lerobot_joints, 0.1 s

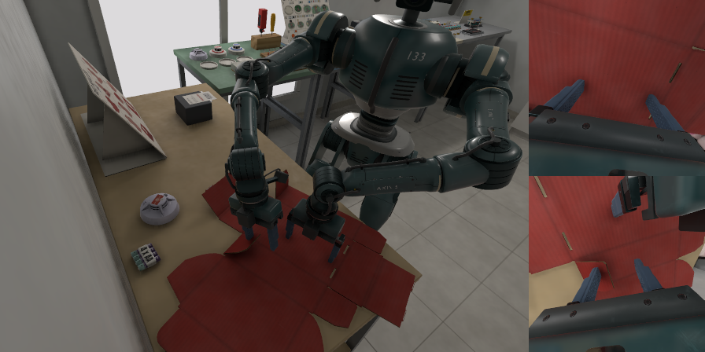R joints 82 12 -92 50 97 -74 36, 597 -57 59, -1 24 -97, 1 97 24, 60. L joints 83 13 -104 73 88 -73 62, 509 36 15, 0 0 -100, -1 100 0, 110. Torso joints 393. Base. Camera 964 145 620, -65 -38 -66, -55 83 8
{"right_j1.pos": 81.6, "right_j2.pos": 12.0, "right_j3.pos": -91.6, "right_j4.pos": 49.5, "right_j5.pos": 97.5, "right_j6.pos": -74.2, "right_j7.pos": 36.4, "right_grip.pos": 55, "left_j1.pos": 83.4, "left_j2.pos": 12.7, "left_j3.pos": -104.0, "left_j4.pos": 72.9, "left_j5.pos": 88.2, "left_j6.pos": -73.4, "left_j7.pos": 61.8, "left_grip.pos": 100, "t1.pos": 392.7, "forward.pos": 0.0, "left.pos": 0.0, "turn_left.pos": 0.0}

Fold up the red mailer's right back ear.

{"right_j1.pos": 77.6, "right_j2.pos": 10.5, "right_j3.pos": -89.5, "right_j4.pos": 45.7, "right_j5.pos": 98.4, "right_j6.pos": -70.7, "right_j7.pos": 32.6, "right_grip.pos": 55, "left_j1.pos": 81.8, "left_j2.pos": 12.4, "left_j3.pos": -104.4, "left_j4.pos": 71.5, "left_j5.pos": 87.9, "left_j6.pos": -71.8, "left_j7.pos": 61.0, "left_grip.pos": 100, "t1.pos": 391.8, "forward.pos": 0.1, "left.pos": -0.2, "turn_left.pos": 0.0}
